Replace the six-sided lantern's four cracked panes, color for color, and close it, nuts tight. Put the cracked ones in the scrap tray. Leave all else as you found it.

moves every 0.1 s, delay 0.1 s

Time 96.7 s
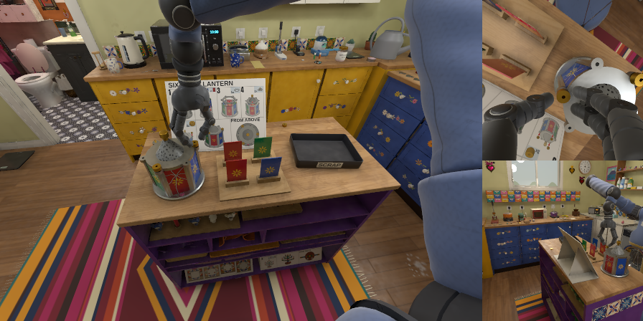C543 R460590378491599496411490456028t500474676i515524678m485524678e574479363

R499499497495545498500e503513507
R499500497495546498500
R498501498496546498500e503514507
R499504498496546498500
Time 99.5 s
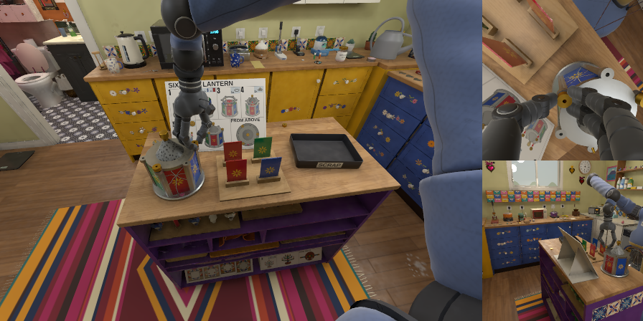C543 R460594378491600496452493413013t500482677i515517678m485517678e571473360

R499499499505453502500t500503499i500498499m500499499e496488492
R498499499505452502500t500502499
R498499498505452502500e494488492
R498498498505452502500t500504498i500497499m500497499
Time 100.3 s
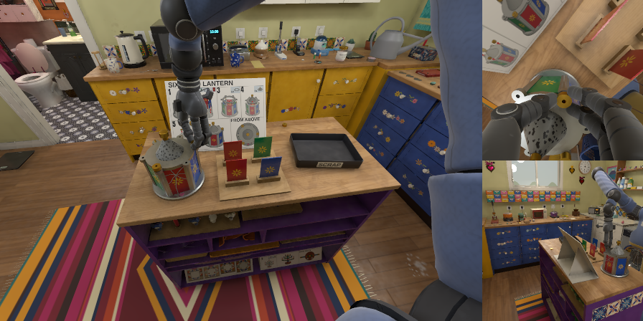C543 R459594378491600497583506445013t500481677i515516678m485516677e565460351

R499498498505453502500t500507497i500496499m500497499e493488491
R499499498505452502500t500506498i500497499m500498499
R499499497505452502500t500505498e493488490
R500499497505452502500m500499500
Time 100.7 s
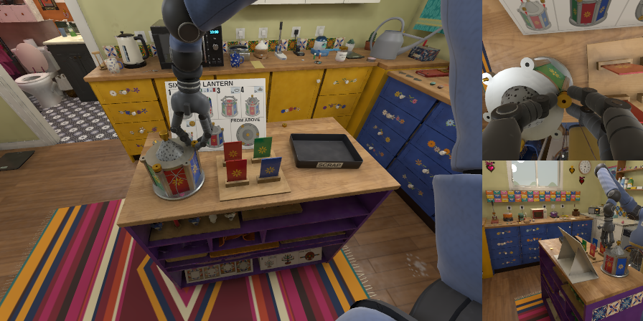C543 R459594378490599497598510516013t500481677i515517678m485517677e561454346

R500499498505452502500
R500499498505452502500t500507498m500498500e491489489
R500498498505453502500
R501498498505453502500
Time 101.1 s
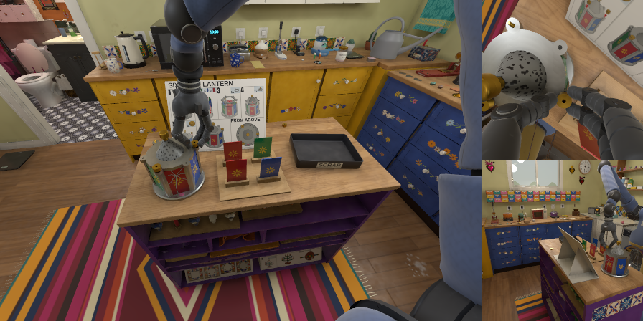C543 R459594377490599497561509579013t500481677i515517678m485517678e557448341

R501499498505452502500t500505498e488489488
R501499499503463501500t500504498i500497499m500499500
R500498499501483500500i500498500
Rt500503499
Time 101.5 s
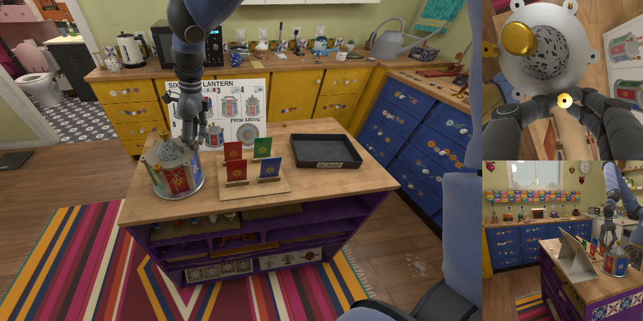C543 R459594377490599496513505599013t500481676i515517678m485517678e553444336

R500499499500500500500i500497499
Rm500499500
Rt500503499i500498499
Rt500501500i500499500m500499500
R500497499t500501500i500500501m500499500e506506506
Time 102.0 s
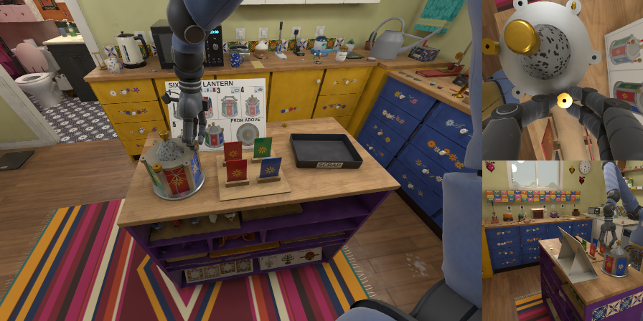C543 R459594377490599496513506599014t500481677i515517679m485517678e553444336

R499496499499511500500t500499500i500502500m500502500e521520521
R499495499497531499500t500497500i500502500m500503500e528530530
R499494500496544498500t500496499i500504499m500504499e520525524
R497492500496548498500t500494500i500507500m500505500e511516515
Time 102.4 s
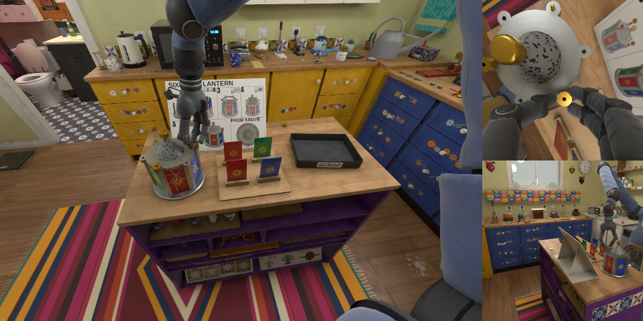C543 R459592377490599496551509585020t500478677i515520679m485520678e562453345

R496491498495548498500t500496500i500505499e508512511
R498495498495548498500m500503500e507513511
R499498500496547498500e506514512
R499499501495547498500
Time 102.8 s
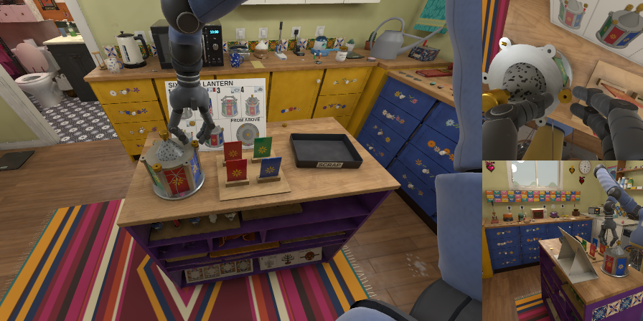C543 R459590378490599497596511527028t500474677i515525678m485524678e566459350

R499499500495548498500
R499500499495548498500i500499500e504515511
R499499500496547498500
R499499500496547498500
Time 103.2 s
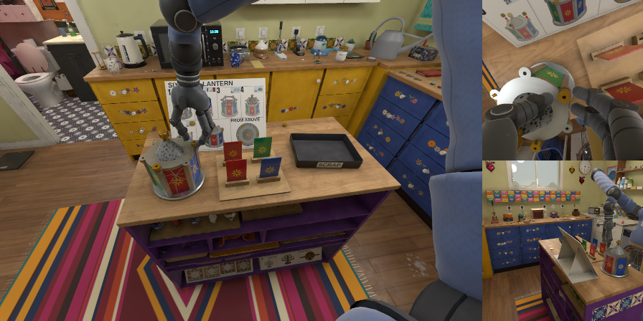C543 R459590378490599497589507455028t500474677i515525678m485525678e569465354

R500499500495548498500e505515511
R500500499495548498500
R500499499495547498500e504514509
R500499499495547498500
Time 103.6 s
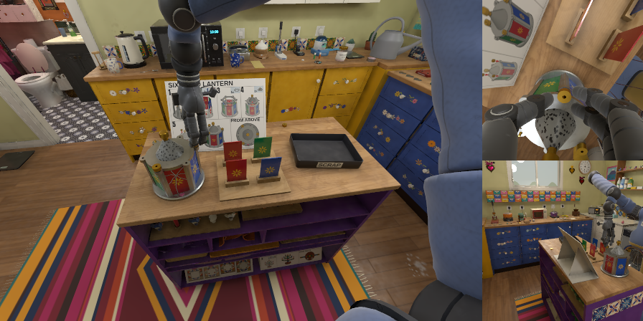C543 R459590378491599496535500406028t500474677i515524678m485525678e571471358

R500499499496548498500e504514509
R500500499496548498500
R500499498495547498500e504513508
R500499498495545498500e502505503
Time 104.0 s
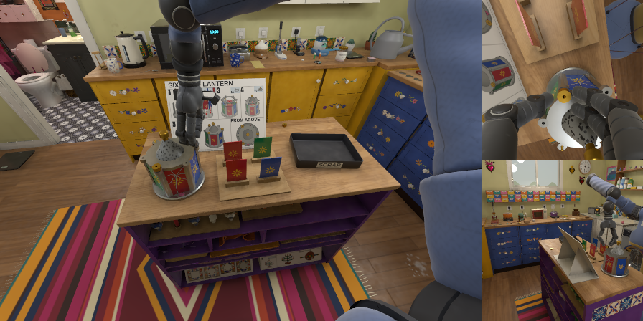C543 R460590378491599496462493408028t500474677i515524678m485525678e573477362

R500499498496541498500
R500499497496541498500e503510506
R500500498496544499500
R499499498496545499500e504513507
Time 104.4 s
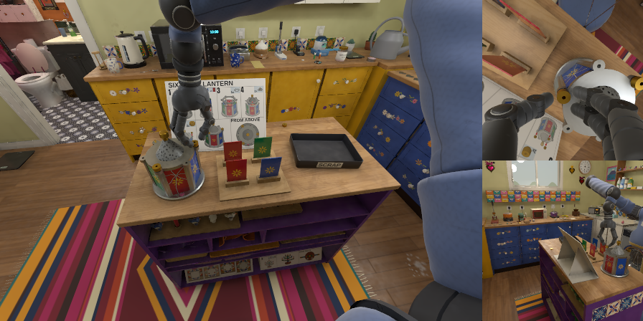C543 R460590378490599496413490451028t500474677i515524678m485525678e574480364

R500499498495545498500
R499498497495545498500e503512506
R499501497496545498500
R499504497496546498500e502516508
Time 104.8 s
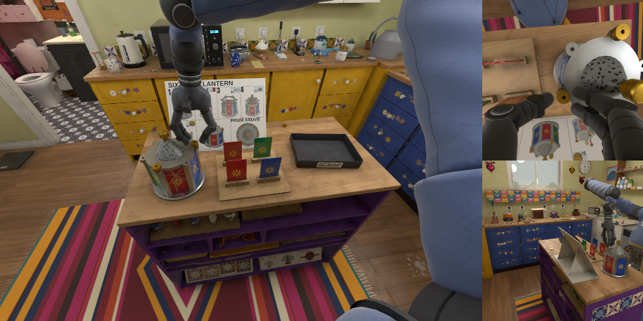C543 R460590377491599496402492520028t500474677i515524678m485525678e575485366

R499506498495546499500e503516508
R498506498495546499500e502516508
R498506498496544498500e501516508
R499504498497529499500e501512505
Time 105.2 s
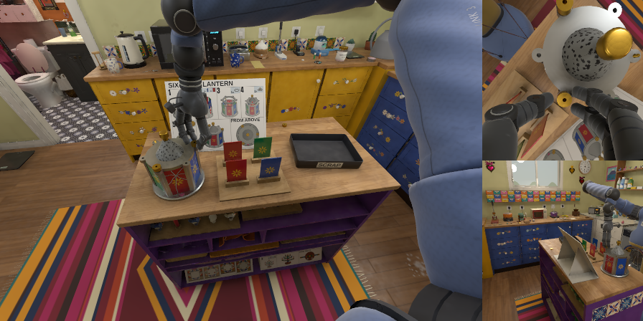C543 R460593377490599496439497579028t500474677i515524678m485525678e575492370

R499501498499511500500
hold
hold
Rt500503500i500498500m500498500
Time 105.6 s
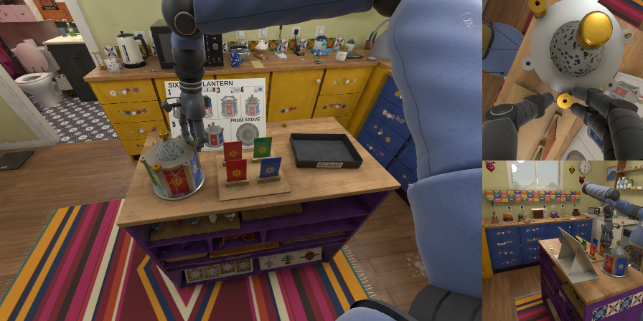C543 R460594377490599496447498585028t500474677i515524678m485525678e576492370

Rt500506500i500495500m500495500e499498499
Re499493497
R499498499t500505500i500495500m500495500
Rt500502499i500499500m500499500
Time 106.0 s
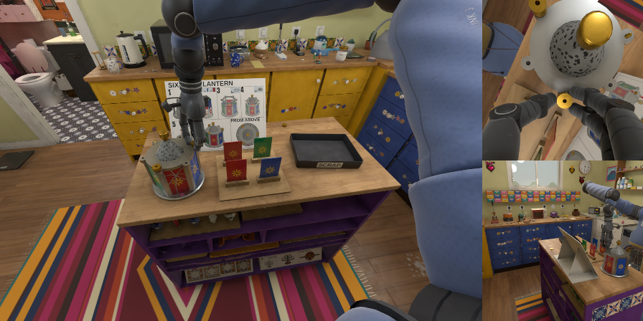C543 R460594377490599496447498585017t500480677i515519678m485520678e576490369

Rt500508497i500495498m500495498
Rt500511495i500492497m500492497
Rt500512495i500492497m500492497e499497498
R499498499500499500500t500512495i500492497e499492496
R499498499502484500500m500493498e499491496
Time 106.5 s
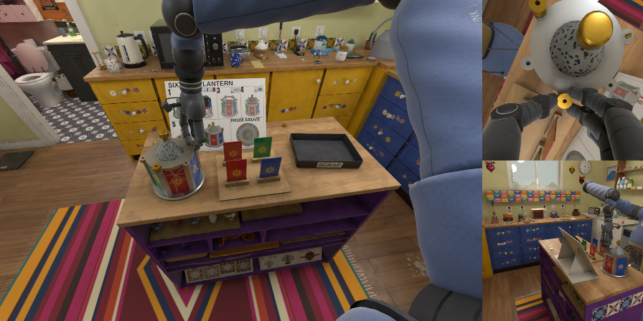C543 R460594377490599496446498584012t500483676i515517677m485517677e575488368

R500498500504465501500
R500498500504456501500e499490495
R500498500504455502500
R499498500505455502500e498489494
